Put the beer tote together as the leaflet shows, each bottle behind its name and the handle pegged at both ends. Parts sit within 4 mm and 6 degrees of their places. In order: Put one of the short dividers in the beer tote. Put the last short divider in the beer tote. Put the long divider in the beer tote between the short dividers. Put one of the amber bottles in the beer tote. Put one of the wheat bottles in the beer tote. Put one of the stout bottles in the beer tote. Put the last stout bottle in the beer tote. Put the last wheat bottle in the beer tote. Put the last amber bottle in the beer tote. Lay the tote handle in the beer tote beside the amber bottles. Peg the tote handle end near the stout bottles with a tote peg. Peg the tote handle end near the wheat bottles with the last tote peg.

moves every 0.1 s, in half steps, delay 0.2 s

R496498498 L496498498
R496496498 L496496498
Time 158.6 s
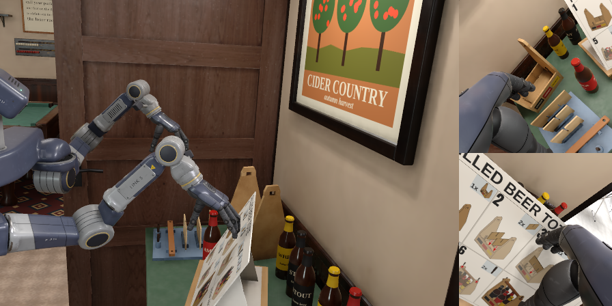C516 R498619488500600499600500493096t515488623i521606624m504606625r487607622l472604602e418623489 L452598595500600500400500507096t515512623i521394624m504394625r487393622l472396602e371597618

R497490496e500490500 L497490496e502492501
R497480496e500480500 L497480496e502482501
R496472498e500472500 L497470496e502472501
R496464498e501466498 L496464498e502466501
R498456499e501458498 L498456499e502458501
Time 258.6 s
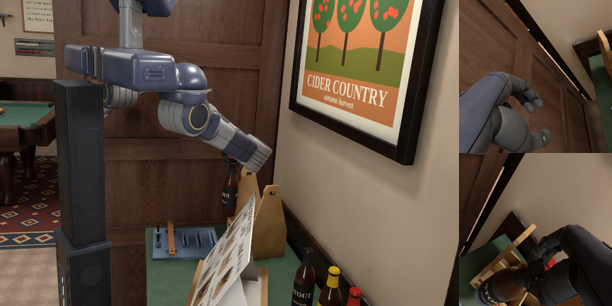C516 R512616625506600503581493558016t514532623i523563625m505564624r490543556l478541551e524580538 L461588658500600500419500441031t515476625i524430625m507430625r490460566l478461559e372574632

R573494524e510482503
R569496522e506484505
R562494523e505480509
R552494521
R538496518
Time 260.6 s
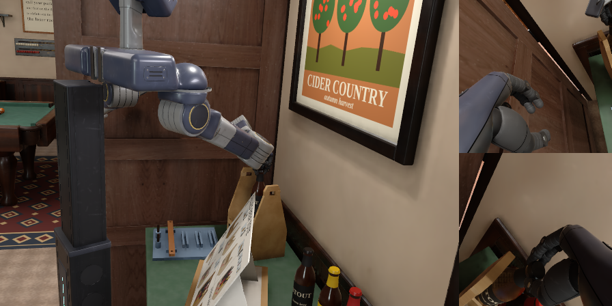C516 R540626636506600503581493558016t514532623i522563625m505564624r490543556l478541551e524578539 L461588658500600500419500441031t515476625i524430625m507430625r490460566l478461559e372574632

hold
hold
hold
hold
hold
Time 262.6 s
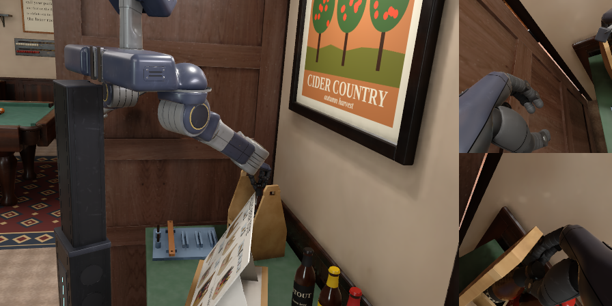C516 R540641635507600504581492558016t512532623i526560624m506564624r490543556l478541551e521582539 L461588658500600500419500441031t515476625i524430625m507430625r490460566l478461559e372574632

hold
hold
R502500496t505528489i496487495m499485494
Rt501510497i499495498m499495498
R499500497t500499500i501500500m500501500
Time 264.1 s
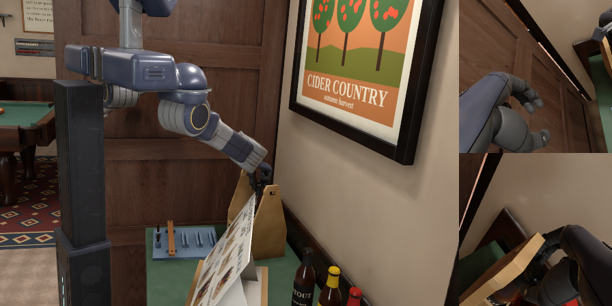C516 R540641637506600504581493558033t515522625i525569626m507570625r490541562l479539557e520582540 L461588658500600500419500441031t515476625i524430625m507430625r490460566l478461559e372574632

Rr500500502
Rr500500502e505484507
Re512472508
Re513470511
Re511470510
Re510468511
R499498497
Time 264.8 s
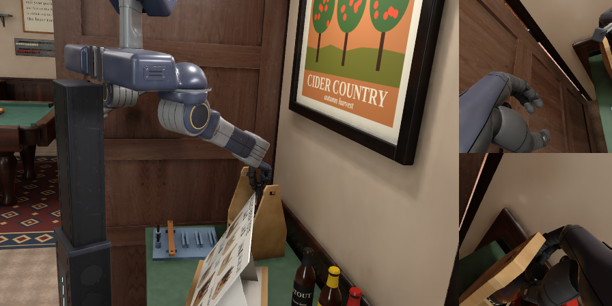C516 R540641637507600504581493558032t515523624i524570625m507570626r490540566l479540559e522577541 L461588658500600500419500441031t515476625i524430625m507430625r490460566l478461559e372574632

Re501488507
hold
hold
hold
R496472494t500496500i500505501m499505500 L483498485500508500500
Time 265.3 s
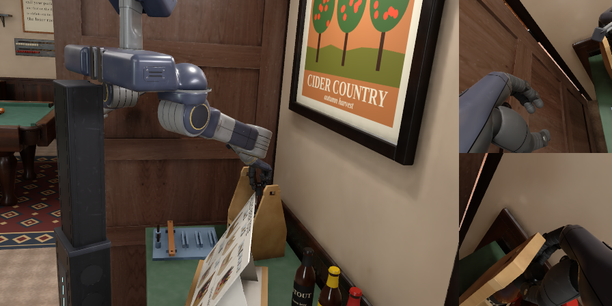C516 R541641637506600504581493558032t515523624i524570625m507570626r490540566l479540559e524572543 L461588658500600500419500441031t515476625i524430625m507430625r490460566l478461559e372574632

R496446494 L467498473500516500500
R496440489i500504500 L455498465501524498500
R499450479500496500500m500501500 L451498463500532500500
R506450454500488500500e547482454 L448498461500536500500e483534456
R515450427500482500500e563482424 L448498461500536500500e501552456
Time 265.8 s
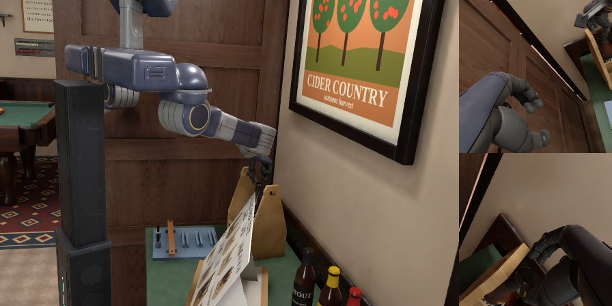C516 R540633636506600504581493558040t515520624i524575626m506575626r490540566l479540559e528569541 L455588654501600500413501450031t515476625i524430625m507430625r490460566l478461559e367577626

R522454408500476500500e565486402 L450498460500536500500e509550462
R523454402500474500500e558486393 L454498462499534502500
R523458398499472502500e548486386 L458500467499526502500
R521464397499470502500e538484380 L464500474499516502500
R522472395500468500500 L478500485500508500500
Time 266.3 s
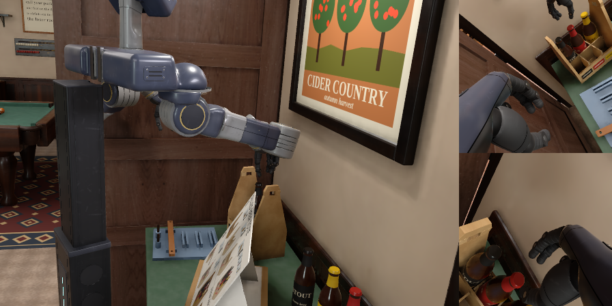C516 R544620617506600505570492571041t515519624i524575625m506575626r490540566l479540559e543565519 L442588644501600500402501482031t515476625i524430625m507430625r490460566l478461559e365588614

R523480393498468499500
R525492392497468501500e501484374
R525504392499466502500e489482375 L501498498499500502500
R524514394499468502500e479486379
R523520393500470500500e469486390
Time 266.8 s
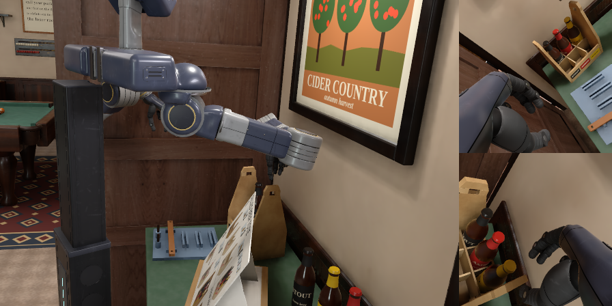C516 R550614589505600506547493588041t515519624i524575625m506575626r490540566l479540559e549561485 L437588641501600500401501489031t515476625i524430625m507430625r490460566l478461559e363589610

R520524394500474500500
R522524395500476500500
R522524395499478502500
R522522395499478502500
R520520394500478500500
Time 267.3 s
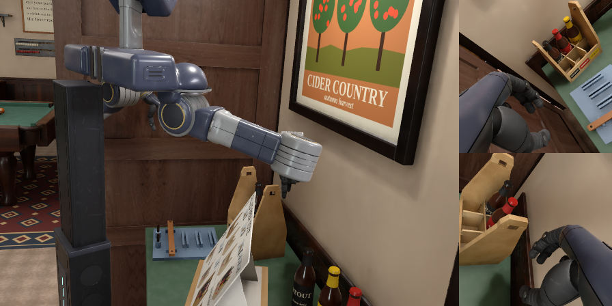C516 R556619560503600507521493597041t515519624i524575625m506575626r490540566l479540559e539559455 L437588641500600500401500489031t515476625i524430625m507430625r490460566l478461559e363588611

R520518394498478499500e442524445
R520518394498476499500e447520457
R522516395498476499500e454518467
R521516397500476500500e462518477
R519518400500474500500e474512485
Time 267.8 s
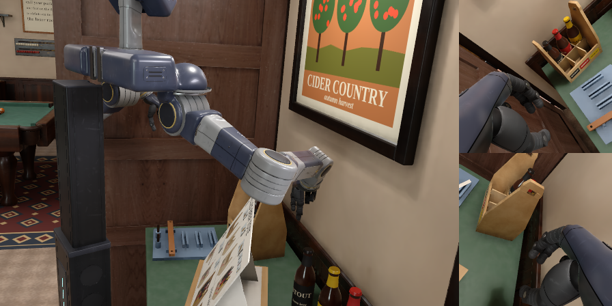C516 R562625531501600507501493600041t515519624i524575625m506575626r490540566l479540559e523565437 L437588641500600500401500489031t515476625i524430625m507430625r490460566l478461559e363588611

R516522421497478501500
R511522445497486501500
R505514471498492499500
hold
hold
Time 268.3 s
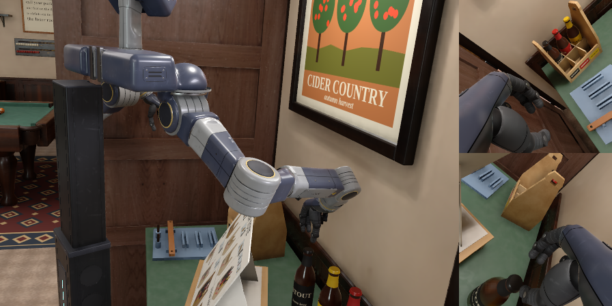C516 R567630508499600508482492598041t515519624i524575625m506575626r490540566l479540559e516569433 L437588641500600500401500489031t515476625i524430625m507430625r490460566l478461559e363588611

hold
hold
hold
R500500500
R499502502
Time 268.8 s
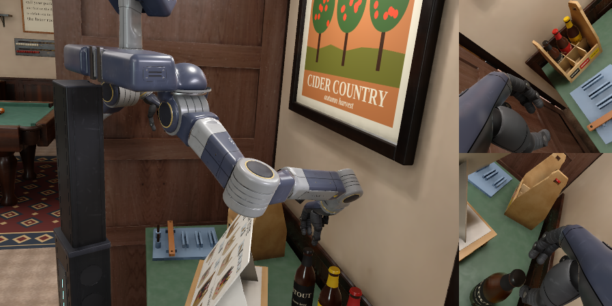C516 R567631507499600507480493598041t515519624i524575625m506575626r490540566l479540559e516569433 L437588641500600500401500489031t515476625i524430625m507430625r490460566l478461559e363588611

hold
hold
hold
R496516500
R496534500499500502500
R496540500
